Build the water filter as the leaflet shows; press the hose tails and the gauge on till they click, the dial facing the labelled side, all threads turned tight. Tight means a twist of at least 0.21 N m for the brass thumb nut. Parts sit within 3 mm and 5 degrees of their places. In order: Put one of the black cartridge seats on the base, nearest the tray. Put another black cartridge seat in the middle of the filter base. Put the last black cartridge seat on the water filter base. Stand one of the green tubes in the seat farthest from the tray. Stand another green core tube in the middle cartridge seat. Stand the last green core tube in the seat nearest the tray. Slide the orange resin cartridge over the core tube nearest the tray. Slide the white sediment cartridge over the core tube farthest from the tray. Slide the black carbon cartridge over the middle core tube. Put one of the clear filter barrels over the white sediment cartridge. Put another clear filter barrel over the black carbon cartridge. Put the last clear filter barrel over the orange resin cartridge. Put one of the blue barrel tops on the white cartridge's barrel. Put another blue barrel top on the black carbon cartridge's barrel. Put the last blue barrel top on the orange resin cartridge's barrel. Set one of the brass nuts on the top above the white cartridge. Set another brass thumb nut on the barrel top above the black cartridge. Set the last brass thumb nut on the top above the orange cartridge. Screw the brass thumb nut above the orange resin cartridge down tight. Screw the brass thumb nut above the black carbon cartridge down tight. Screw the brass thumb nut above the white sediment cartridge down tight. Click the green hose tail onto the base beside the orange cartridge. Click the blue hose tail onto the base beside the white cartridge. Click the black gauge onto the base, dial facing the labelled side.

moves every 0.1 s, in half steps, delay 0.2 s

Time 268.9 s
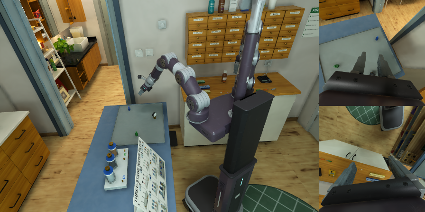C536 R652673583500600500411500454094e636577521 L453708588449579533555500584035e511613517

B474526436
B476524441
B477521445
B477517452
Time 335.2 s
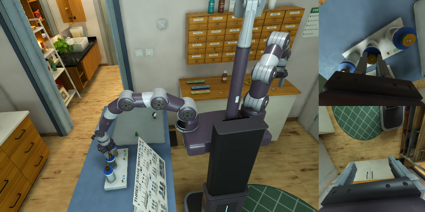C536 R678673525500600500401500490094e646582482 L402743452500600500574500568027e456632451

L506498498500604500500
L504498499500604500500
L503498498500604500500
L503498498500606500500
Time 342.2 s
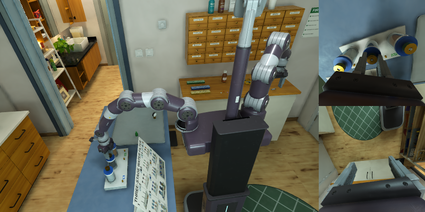C536 R678673525500600500401500490094e646582482 L402743452501600500539500592027e456632451

hold
L506498498500508500500
L506498498498544501500
L506498498498582501500
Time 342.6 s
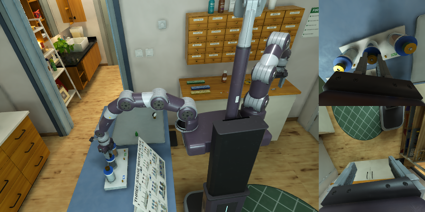C536 R678673525500600500401500490094e646582482 L402743452500600500540500591027e456632451

L506498498500600500500
L506498498500604500500
L506498498500604500500
L504498499500604500500
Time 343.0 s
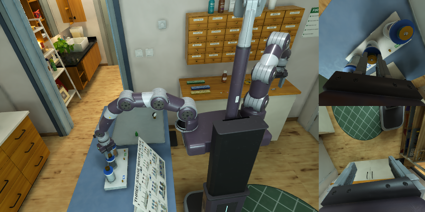C536 R678673525500600500401500490094e646582482 L402743452500600500585500552027e456632451

L504498499500604500500
L503498498500604500500
L503498498500604500500
L503498498500604500500
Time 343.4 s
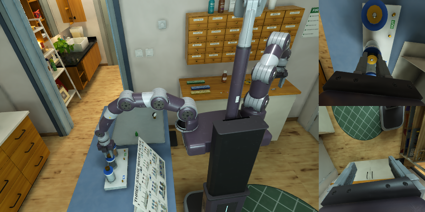C536 R678673525500600500401500490094e646582482 L402743452501600500597500477027e456632451

L503498498500604500500
L503498498500604500500
L503498498500604503500
L502498499500604503500
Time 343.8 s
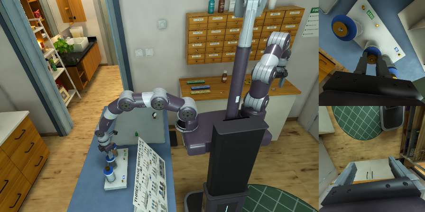C536 R678673525500600500401500490094e646582482 L403743452501600500552500415027e456632451

L502498499500604500500
L503498500500606500500
L503498500500604503500
L503498500501604502500
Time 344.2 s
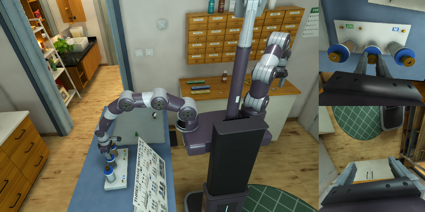C536 R678673525500600500401500490094e646582482 L403743452502600500476501403027e456633451

L503498500501604502500
L503498500501604502500
L503498500501604502500
L503498500500604503500
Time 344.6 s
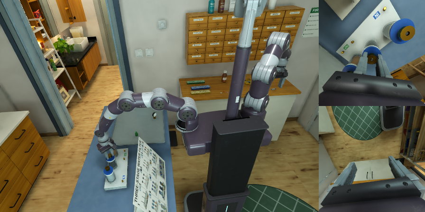C536 R678673525500600500401500490094e646582482 L402743451501600500415501448027e456632451

L503496500500604503500
L504496502500604500500
L504496502500604500500
L506496501501604502500
